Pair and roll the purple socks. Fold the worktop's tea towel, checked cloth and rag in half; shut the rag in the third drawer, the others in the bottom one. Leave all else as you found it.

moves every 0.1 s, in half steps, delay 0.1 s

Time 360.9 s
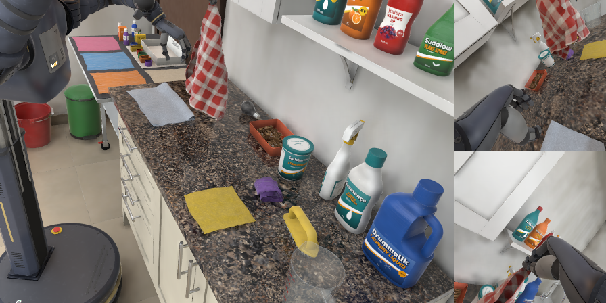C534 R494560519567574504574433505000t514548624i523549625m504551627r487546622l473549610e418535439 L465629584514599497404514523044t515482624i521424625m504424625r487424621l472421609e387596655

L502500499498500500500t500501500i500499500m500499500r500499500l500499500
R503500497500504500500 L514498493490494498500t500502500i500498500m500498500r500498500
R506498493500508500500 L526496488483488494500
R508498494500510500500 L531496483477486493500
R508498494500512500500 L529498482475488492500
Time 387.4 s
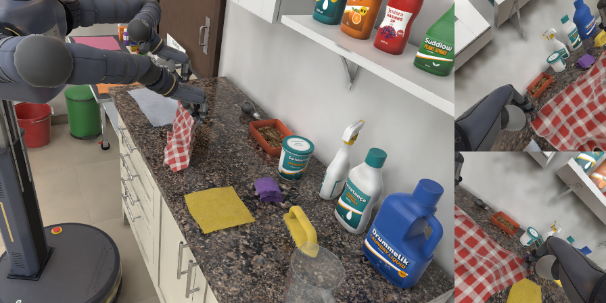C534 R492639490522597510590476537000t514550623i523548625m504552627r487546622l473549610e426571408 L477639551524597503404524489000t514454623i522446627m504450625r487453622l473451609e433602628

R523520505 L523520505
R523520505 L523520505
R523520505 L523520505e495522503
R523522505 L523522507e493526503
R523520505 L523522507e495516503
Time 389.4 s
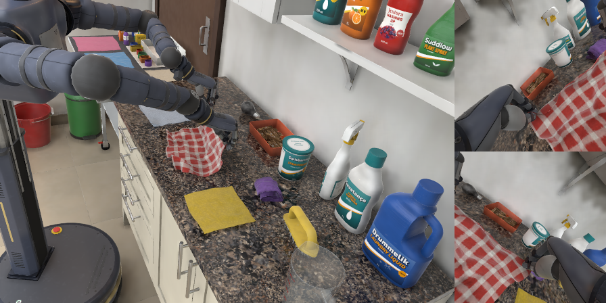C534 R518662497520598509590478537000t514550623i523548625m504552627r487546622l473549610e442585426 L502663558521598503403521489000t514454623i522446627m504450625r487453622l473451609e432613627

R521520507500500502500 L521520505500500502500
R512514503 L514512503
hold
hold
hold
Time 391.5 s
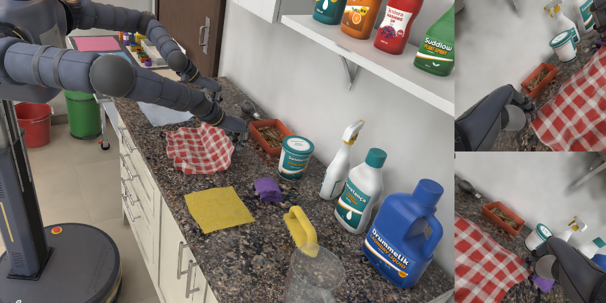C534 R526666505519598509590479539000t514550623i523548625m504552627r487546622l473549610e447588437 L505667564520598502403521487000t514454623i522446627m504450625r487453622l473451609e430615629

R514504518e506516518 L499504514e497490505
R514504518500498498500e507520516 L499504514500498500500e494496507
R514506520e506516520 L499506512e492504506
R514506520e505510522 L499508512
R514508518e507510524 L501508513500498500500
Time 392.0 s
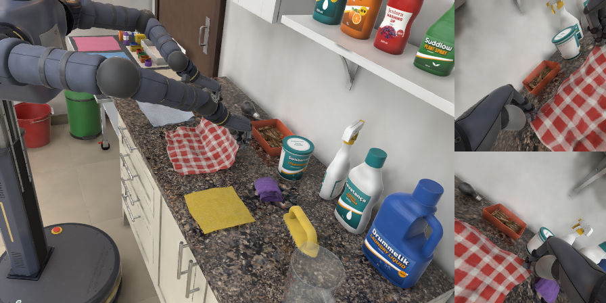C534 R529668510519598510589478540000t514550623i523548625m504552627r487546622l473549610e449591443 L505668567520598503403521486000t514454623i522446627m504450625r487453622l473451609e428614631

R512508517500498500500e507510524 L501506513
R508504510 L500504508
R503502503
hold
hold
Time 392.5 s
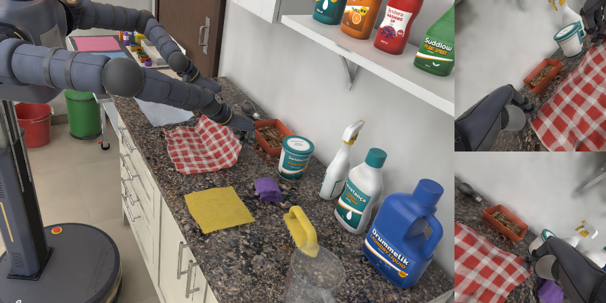C534 R531669512519598510589479540000t514550623i523548625m504552627r487546622l473549610e450592446 L505669569520598503403521485000t514454623i522446627m504451625r487453622l473451609e427614632

hold
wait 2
R489494495500496500500 L490494498500498498500
R478486491500494498500 L482486496500496498500
R474482488500492498500 L477484493502496499500
R472486489500492498500 L477486493502496499500
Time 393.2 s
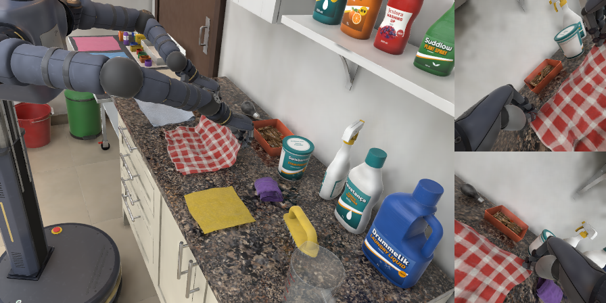C534 R529667511520597510587478543000t514550623i523548625m504551627r487546622l473549610e448591441 L503668569521598503404522484000t514454623i522446627m504451625r487453622l473451609e427614632

R474490490500494498500 L479490493500496498500
R473494492502496499500 L479492495501498496500
R473496492502498499500 L479496493
R472498489501500496500 L477500493500500498500
R472500489501502496500 L475500492501500496500
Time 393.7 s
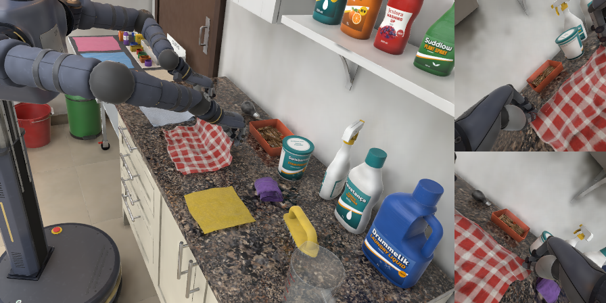C534 R522665509521597512585476546000t514550623i523548625m504551627r487546622l473549610e446591434 L498666567524597505405524482000t514454623i522446627m504451625r487453622l473451609e426615633

R472500489503502497500 L475500492501502496500
R472500489503502497500e487512468 L477500493501502496500
R472500489503502497500e486512470 L475500492501502496500
R469502491503502497500e488510474 L475500492501502496500
R470502489503502497500e486514474 L475502492501504496500e495506505
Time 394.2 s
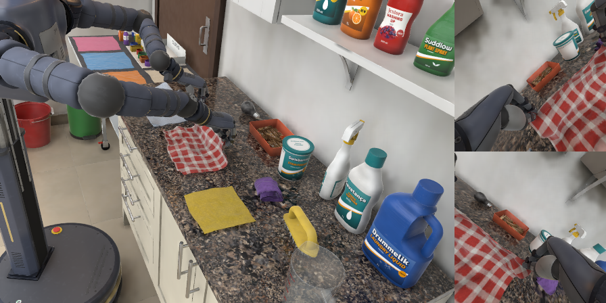C534 R514665506525596514585471544000t514550623i523548625m504552627r487546622l473549610e442596424 L491666565528596505405528484000t514454623i522446627m504451625r487453622l473451609e424616634

R474498490501502496500 L478498491501504496500e497498503
R473502492501502496500 L476500490501502496500e498500501
R472506489501502496500 L476504490501500496500
R474506490503502497500 L475508492501502496500
R474512490503502497500 L477512493501502496500
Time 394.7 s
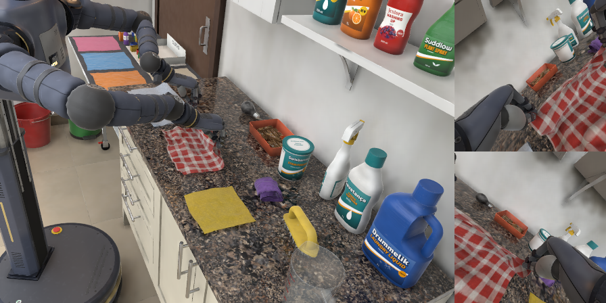C534 R507665503529595514585468542000t514550623i523548625m504552627r487546622l473549610e439598419 L485666563531595505406532486000t514454623i522446627m504451625r487453622l473451609e423617634

R473514492 L477514493501500496500
R473516492501500496500 L478516491501500494500
R476518490503500497500 L478518491
R477520493503500497500 L477518493501502496500
R479518491501500496500 L477520493501502496500
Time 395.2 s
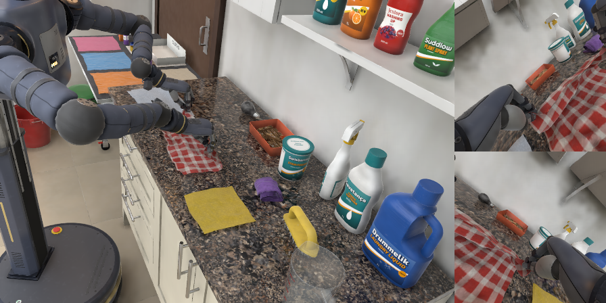C534 R500670501532593516584464540000t514550623i523548625m504552627r487546622l473549610e434606413 L479670560535593505407536487000t514454623i522446627m504451625r487453622l473451609e422622633

R479520493501500496500 L481520493499500496500
R479520493503500497500 L481520493499500496500
R479522493503500497500 L481520493501500494500e501514494
R481522493501500494500 L479522493e502514492
R483524494501500494500 L481524493501500496500e500516492
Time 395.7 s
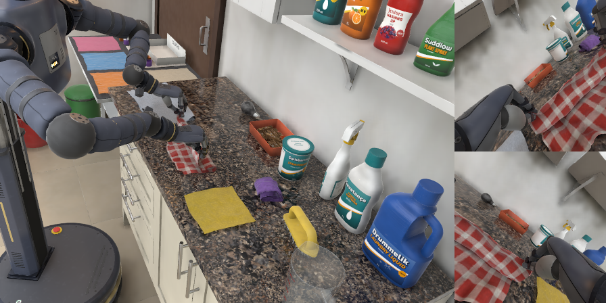C534 R495675499535592518583460540000t514550623i523548625m504552627r487546622l473549610e431612410 L474675559539592505409540488000t514454624i522447627m504451625r487453622l473451609e422625632

R485524494503500497500 L485524494501500496500
R489516495 L490516498
hold
hold
L500500500
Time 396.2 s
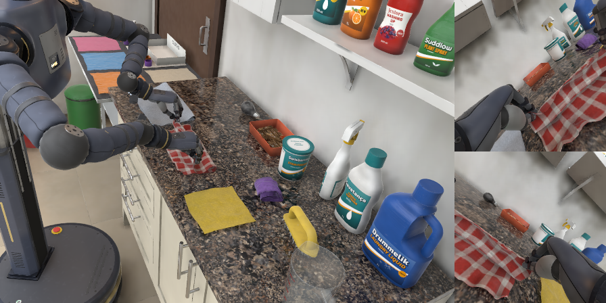C534 R492679498538591519582458539000t514550623i523548625m504552627r487546622l473549610e428617408 L471679558541591506410542488000t514454624i522447627m504451625r487453622l473451609e421628631

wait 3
R496502501500498498500e500498500 L490502498500496498500
R490506500501496496500 L482506496501494496500
R488510497501494496500 L479510493501494496500
R488510497500494498500 L481510493501494496500
R490510498500494498500 L481510493500494498500
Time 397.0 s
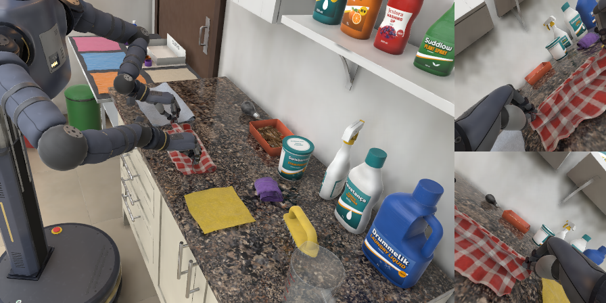C534 R491680498539590520580456541000t514550623i523548625m504552627r487546622l473549610e427617407 L468681557543590507411544485000t514454624i522447627m504451625r487453622l473451609e422631629

R490512500502496499500 L482512496500496498500
R490512500502496499500 L484512496500496498500
R490512500 L485512494
R492512498 L487514495
R493516496 L486516497
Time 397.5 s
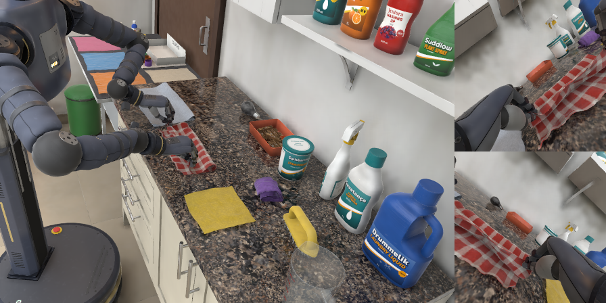C534 R488684498539589523578454544000t514551623i523548625m504552627r487546622l473549610e424621406 L463684555544589509413545482000t514454624i522446627m504451624r487453622l473451609e421637626

R492516498 L488516497
R492516498 L488516497
R492518498 L488518497
R494516499 L490518498e501506494
R496510499 L494510499
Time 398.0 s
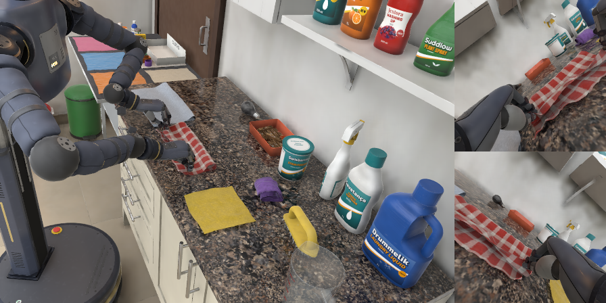C534 R486688497539589523578454543000t514551623i523548625m504552627r487546622l473549610e423623406 L460688555544589509413545482000t514454624i522446627m504451624r487453622l473451609e420639625

hold
hold
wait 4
L502500500
hold
hold
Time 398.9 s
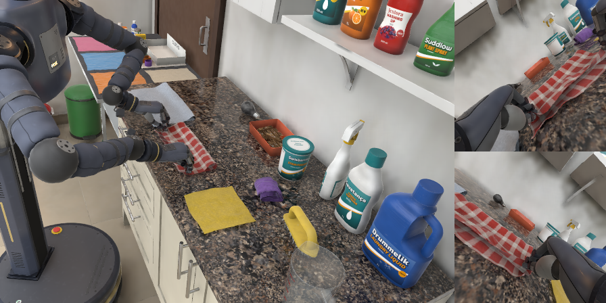C534 R485689497539589523578454544000t514551623i523548625m504552627r487546622l473549610e422624406 L460689555544589509413545482000t514454624i522446627m504451624r487453622l473451609e420639624

hold
R498502500t505525486i496484492m501489493r500503500l499502500 L498498500t505473486i497521491m501506497r500498500l499497500
Rt502503497i498499498m500504498r499511501l498508501 Lt502494495i499504497m500493500r500489501l497488501
R498500500498500501500t501477501i499519501m500519499r499521501l497523501 L498498500500500502500t501519501i499485500m500482501r498473502l498475501
R498498500497500503500t501468502i500524501m501520499r500523500l500525500 L498498500499500504500t501526501i499478499m500478501r499475500l500475500
R498498500t503466503m501517499r501515499 L498498500499500504500t501531502i498478499m500481500r501482499
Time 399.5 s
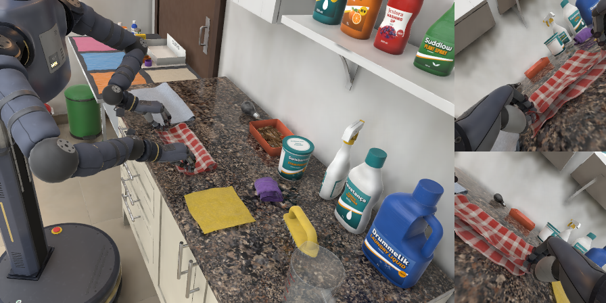C534 R485689497539589522578455544000t513545622i522555625m503562626r486561623l470563611e422624406 L459689554543590509412544482005t515461623i522441626m504440625r486436623l470434611e420639624

R498498500499500504500t501478501i499515500m501511499r501509499 L498498500499500504500t500518500i499487499m500487500r502492498l502492499
R498496500497500505500t500492500m500505500r500507500l501504499 L499496498499500504500t500506500i500496500m500494500
Rm500502500r500505500l501503499e512482503 L499496498499500506500l501498499
R498498500497500503500 L498498500499500506500
R498498500499500506500t500501500 L498498500499500504500
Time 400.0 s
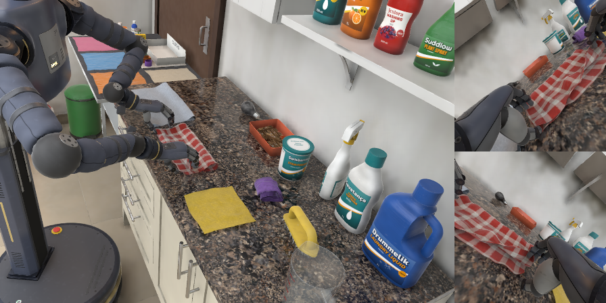C534 R485689497536591520579459545045t515517624i521576626m504576626r487576622l472578609e424621406 L459688554539592508410540482045t515483624i521423626m504424625r488423621l473422609e421638625

R498496500499500506500 L498498500499500504500
R498496500497500503500 L499496498499500504500
R498496500497500503500 L498496500499500504500
R498498500497500503500 L498498500499500506500
R498498500497500503500 L498498500
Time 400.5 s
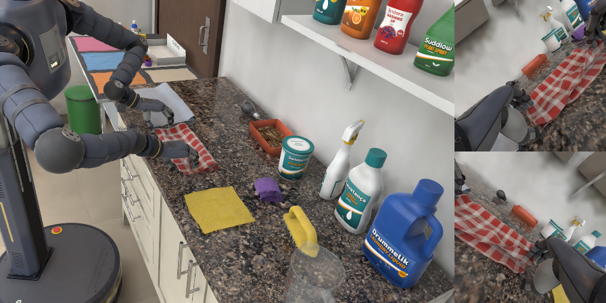C534 R484688496532593518581464546044t515518624i521576626m504576626r487576622l473579609e426618406 L458688554535593507409536481044t516483624i521424626m504424625r488423621l473421609e421638625

R498496500497500505500 L498496500499500506500
R493494496495500511500 L492494498497500512500
R488490491492500517500 L487492495495500519500
R486490489489500520500 L483490494497500522500
R487488487487500520500 L481488493497500522500
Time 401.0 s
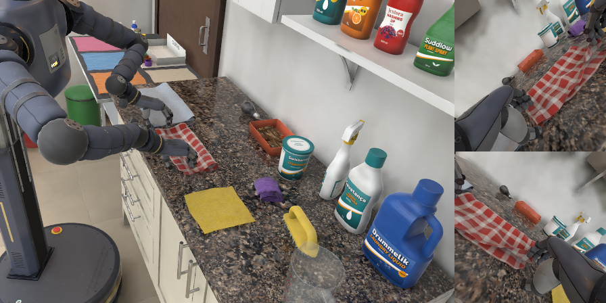C534 R481686494521597513585476547044t515518624i521576626m504576626r487576622l473579609e429610407 L455686553523597505405524481044t516483624i521424626m504424625r488423621l473421609e421636626

R488482489490500516500 L485482494496500518500e510484502
R492472490493504511500 L491474496497500512500
R497460485497506505500 L499460496499500506500
R502454482500508502500e493460488 L504454493
R503468488 L504468493
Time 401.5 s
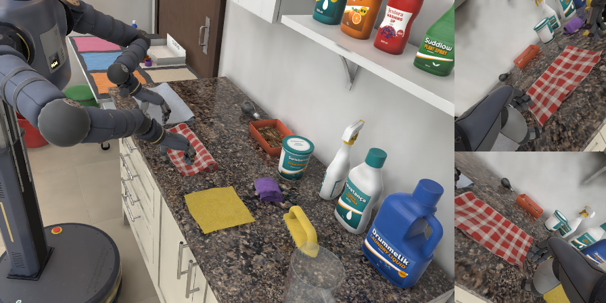C534 R480678490513599507588486545044t515518624i521576626m504576625r487576622l473579609e429599406 L453678551514599503403514480044t516483624i521424626m504424625r488423621l473421609e424632626

R501488496 L501488496
hold
hold
B500500501
B500500511
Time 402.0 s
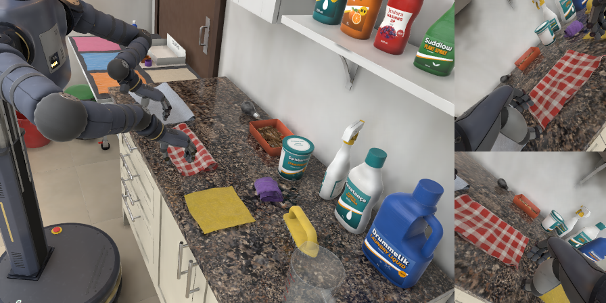C534 R480677490512599507588486544044t515518624i521576626m504576625r487576622l473579609e429598406 L453677551514599503403514480044t516483624i521424626m504424625r488423621l473421609e425632626

B500500528
R501500504 B500500546
L501500506 B500500555
B500500554
B500500544
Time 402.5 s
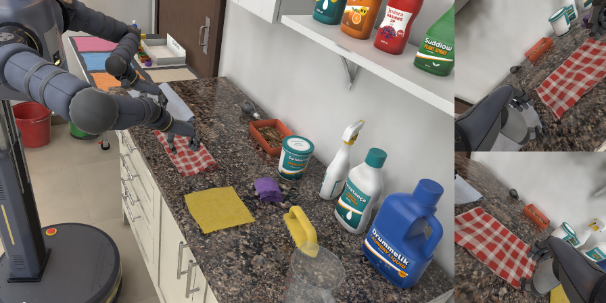C534 R483677508511599509582486556044t515518624i521576626m504576625r487576622l473579609e442598416 L448677565513599505407514467044t516483624i521424626m504424625r488423621l473421609e412632633

B500500526
L499500494
R500500492
L501500496
R500500500
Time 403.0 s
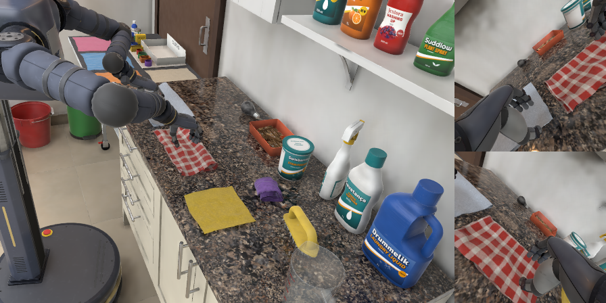C534 R483677516511599509578486561044t515518624i521576626m504576625r487576622l473579609e450598424 L445677571513599506409514461044t516483624i521424626m504424625r488423621l473421609e401632638

hold
hold
hold
hold
R493500470503504497500t500493500i500507500m500507500r500507500l500507500
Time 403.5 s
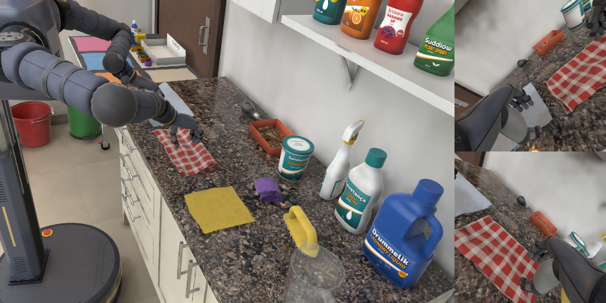C534 R483677516511599509578486561044t515518624i521576626m504576625r487576622l473579609e450598424 L445677571513599506409514461044t516483624i521424626m504424625r488423621l473421609e402632638

R483500441504510493500t500484500i500516500m500515500r500515500l500514499
R480500428504512491500t500485500m500515500r500515500l500513499
R482500430504510491500
R485502433504510491500l500502499e446510442
R486504435504510491500e444508448
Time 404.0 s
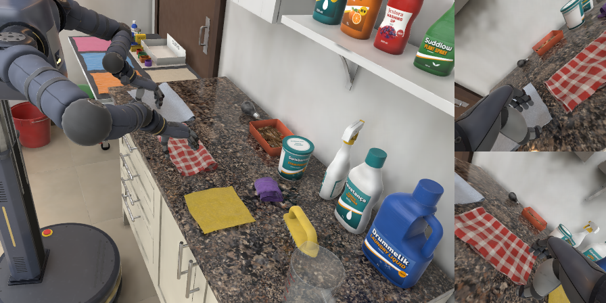C534 R479677501519598512581478554075t515502625i521592626m504592626r487592622l473592608e440602410 L445677570513599506409514461044t516483624i521424626m504424625r488423621l473421609e402632638

R487504440504510493500e445504452
R487504440504510493500
R489504440504508493500
R491504442504508493500
R494504445504508493500
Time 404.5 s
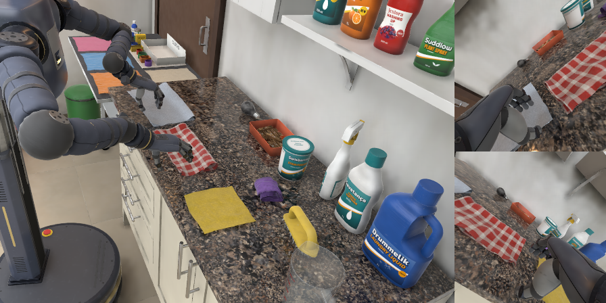C534 R477677484527595513584470546076t515502624i521592626m504592626r487592622l473591609e425603398 L445677571513599506409514461044t516483624i521424626m504424625r488423621l473421609e402632638

R498506448504508493500
R499506451503506495500
R501504453503506495500
R503504453504504493500
R506506456503504495500
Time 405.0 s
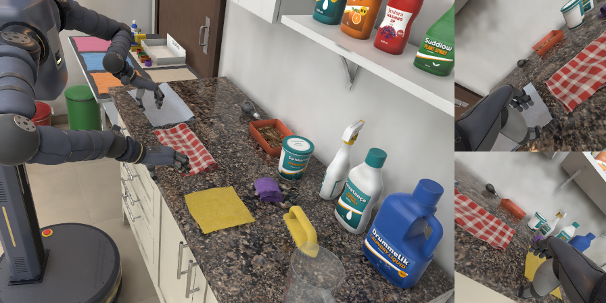C534 R476679470535593515584462539076t515502624i521592626m504592626r487592622l473590609e409603390 L445677571513599506409514461044t516483624i521424626m504424625r488423621l473421609e402632638

R510506459503504495500
R511508462503502495500
R513508464501502494500
R514508466501500494500
R518510467503500495500
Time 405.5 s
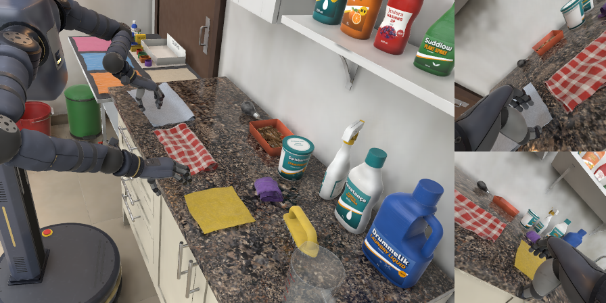C534 R479680461539591516583458537076t515502624i521592626m504592626r487592622l473590609e405602388 L445677571513599506409514461044t516483624i521424626m504424625r488423621l473421609e402632638

R518514467503500497500
R518516469501500496500
R517518471501500496500
R517522473503500497500
R518524475503500497500
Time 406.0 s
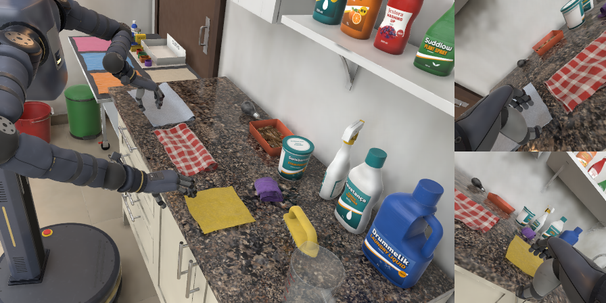C534 R485685452543589518581453536076t515502624i521592626m504592626r487592622l473590609e404603388 L445677571513599506409514461044t516483624i521424626m504424625r488423621l473421609e402632638

R520526476501500496500
R523526479501502496500
R525526481501502496500
R525524483501500496500
R515516489
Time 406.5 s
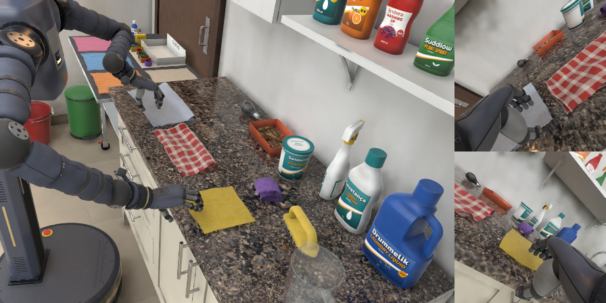C534 R491692446546587519579450535076t515502624i521592626m504592626r487592622l473590609e409606390 L445677571513599506409514461044t516483624i521424626m504424625r488423621l473421609e402632638

hold
hold
hold
hold
R498510501e513500505
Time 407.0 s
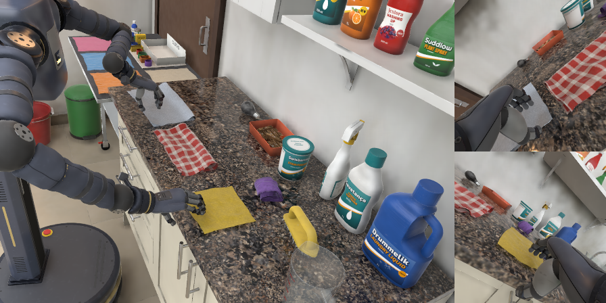C534 R491693445546587519579450535076t515502624i521592626m504592626r487592622l473590609e409606390 L445677571513599506409514461044t516483624i521424626m504424625r488423621l473421609e402632638

R497520503
R499522504
R498522501
R500516502
R500512500
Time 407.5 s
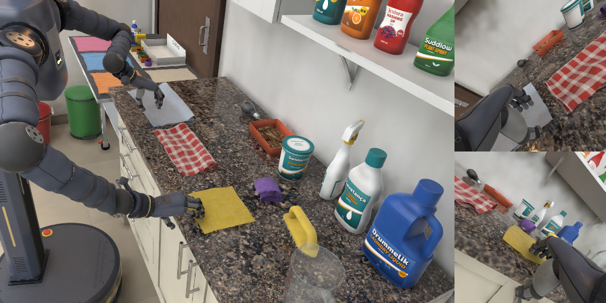C534 R491698446546587519579450535076t515502624i521592626m504592626r487592622l473590609e413608392 L445677571513599506409514461044t516483624i521424626m504424625r488423621l473421609e402632638

R500510500
hold
R500502500
hold
hold
R495500497502500499500t500504500i500497500m500496500r500496500l499496501
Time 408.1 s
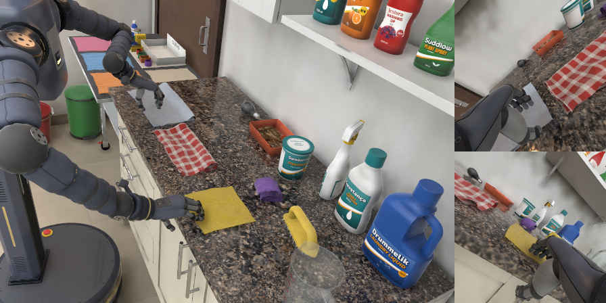C534 R491699446546587519579450535076t515502624i521592626m504592626r487592622l473590609e414609392 L445677571513599506409514461044t516483624i521424626m504424625r488423621l473421609e402632638

R491500496503500497500t500512500i500489500m500488500r500488500l499488501
R489500495503500495500i500489500
R489500495501500494500t500511500i500489500m500488500r500488500l500494499
R489502495501500494500t500510500i500489500m500488500l500495499
R489502495503500497500t500502500i500498500m500498500r500497500l500501499
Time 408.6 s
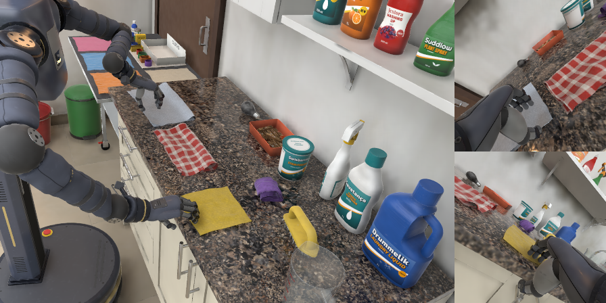C534 R489699445550584521577446534052t515514625i521581626m504581626r487579622l472578610e413609392 L445677571513599506409514461044t516483624i521424626m504424625r488423621l473421609e402632638

R489504493503500497500t501513498i500492499m500495499r500497500l500498500
R489504493503500497500t500503500i500494500m500494499r500496500l500499500
R491502496503500497500t500503500i500494500m500494500l500497500
R489502495503500497500i500498500m500498500r500497500
R489502493501500496500t501512498i500493499m500496499r500496500l500496500
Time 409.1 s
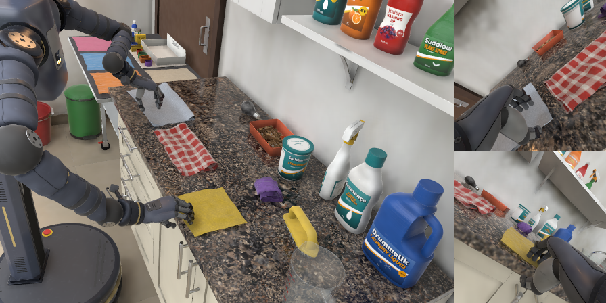C534 R487698444554581524574441532039t515522624i521575626m504575626r487573622l472575609e411609391 L445677571513599506409514461044t516483624i521424626m504424625r488423621l473421609e402632638

R489502493501500496500t500499500i500497500m500497500r500500499l501500500
R489500493503500495500t500506499i500494499m500497499r500496500l500496500
R489500493503500495500t499493501i500499500m500499500r500502500l500502500
R489500493m500499500
R491500496501500496500
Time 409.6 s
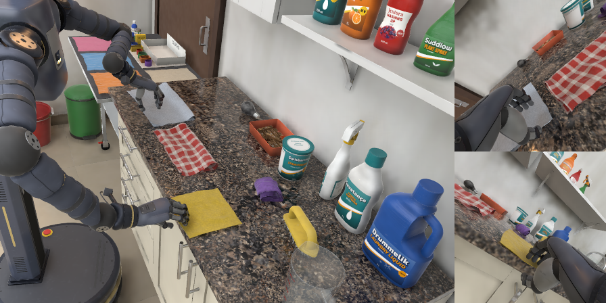C534 R484698442558578525571437531034t515523624i521572625m504572625r487572622l472574609e410610391 L445677571513599506409514461044t516483624i521424626m504424625r488423621l473421609e402632638

R495500497t500498500
R498500500
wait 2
R500498500503500497500t500504500i500495500m500496500r500496500l500496500
R500498500504500493500t500505500m500495500r500495500
R502500500504500491500i500495500m500495500r500495500l500495500
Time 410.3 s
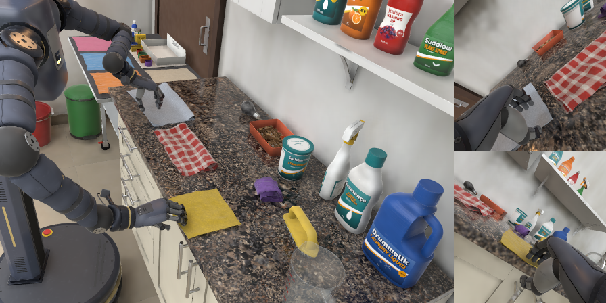C534 R483698442560575526569434530033t515523624i521570626m504571625r487571622l472573609e411611391 L445677571513599506409514461044t516483624i521424626m504424625r488423621l473421609e402632638

R501500502504500491500t500504500i500494500m500495500r500495500l500495500
R501498502504500491500t500504500i500494500m500495500r500495500l500495500
R502498500504500493500t500504500i500494500m500494500r500495500l500495500
R502498500504500493500t500504500i500493500m500494500r500495500l500495500
R502498500504500493500t500504500i500493499m500494499r500495500l500494500
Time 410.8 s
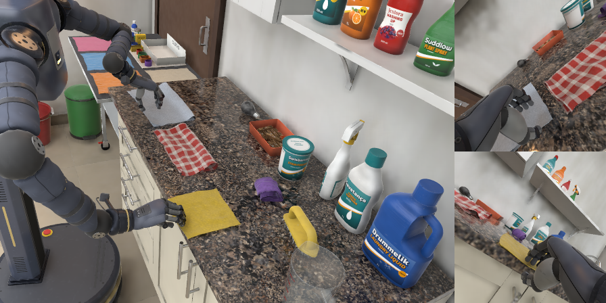C534 R484697442565570529564429527020t515529624i521563626m504564626r487564622l472566609e412613392 L445677571513599506409514461044t516483624i521424626m504424625r488423621l473421609e402632638

R502498500t500504500i500493499m500494499r500495500l500494500
R502498500500500498500t500504500i500492499m500494499r500495500l500494500
R502496500t500504500m500495500r500495500l500494500
R504496501t500504500i500493500m500495500r500494500l500494500
R504494501500500502500t500505500i500493499m500495500r500494500l501494500
